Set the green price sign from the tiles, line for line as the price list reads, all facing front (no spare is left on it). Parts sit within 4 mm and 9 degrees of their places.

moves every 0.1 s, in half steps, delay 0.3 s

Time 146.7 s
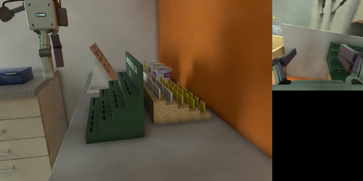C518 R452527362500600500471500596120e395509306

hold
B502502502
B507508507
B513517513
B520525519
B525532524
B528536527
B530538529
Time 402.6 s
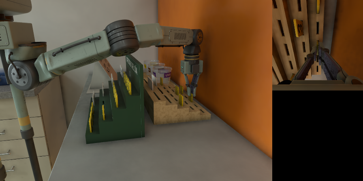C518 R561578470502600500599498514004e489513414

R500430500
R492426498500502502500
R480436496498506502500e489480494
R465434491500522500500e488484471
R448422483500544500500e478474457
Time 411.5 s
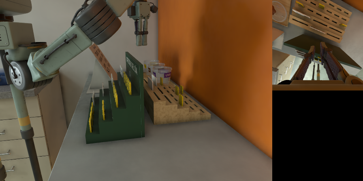C518 R505518466500600500555500416016e475500391

R562516554501438496500e525510565
R564520554500438498500
R566528557500438498500
R566536557501440496500
R563546552501442496500
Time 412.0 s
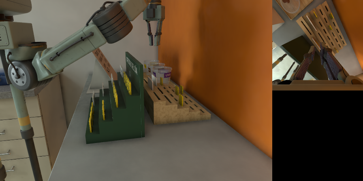C518 R522521481500600500592500461016e483501409

R556554546499448496500
R542558535500468498500
R524554521500490498500
R513544507
R504532503e503508486
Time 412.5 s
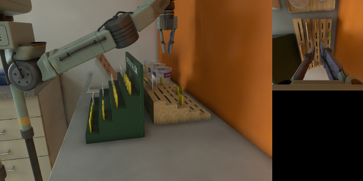C518 R538532495501600500599500512016e488507428

R500516500
R500504500
hold
hold
Re495490495
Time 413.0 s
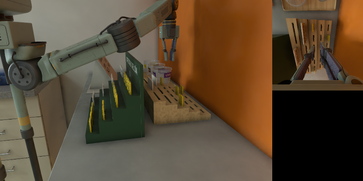C518 R540541497501600500599499513016e490511428

Re487470493
Re481456494
Re478454495
Re479454502
Re475454501
Re478460506
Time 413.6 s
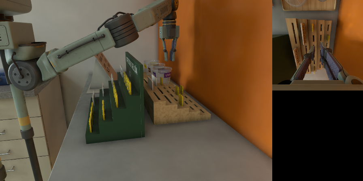C518 R540541497501600500599499513016e487505427

hold
hold
R502504500
R508520500
R518538502e517534497
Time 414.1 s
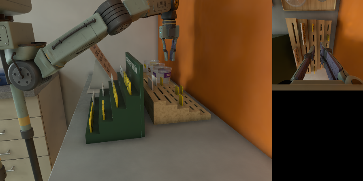C518 R540541497501600500599499513016e482496428

R522548505e523546499
R522548505e520546500
R522548505e517540506
R522548503
R522546503
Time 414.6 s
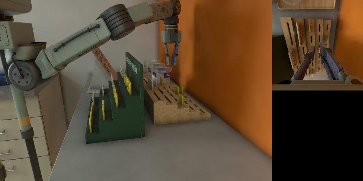C518 R543548497501600500599499513016e486502428

R520542502
R512528502
hold
hold
hold
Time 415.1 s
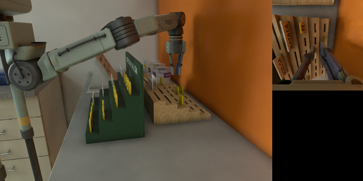C518 R548559498501600500599499513016e489510431

hold
Re492482500
R500500500e487466505
Re483460511
Re481462510
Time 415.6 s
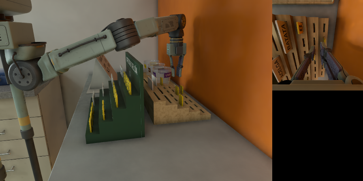C518 R549561498501600500599499513016e489511431

Re481464512
Re483468513
hold
hold
hold
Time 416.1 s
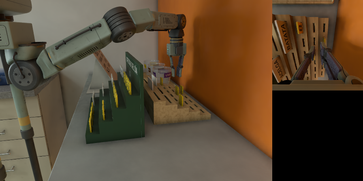C518 R549561498501600500599499513016e485501433

R506512501
R514524503e512530501
R528534504500500498500e521548506
R536538504e521552515
R529538506
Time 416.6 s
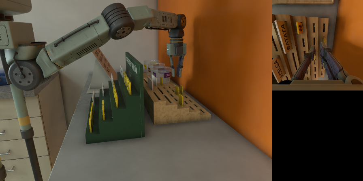C518 R549562498501600500599499513016e485500435

R520536504
R510536502
R504534501
R500528500
R500520500
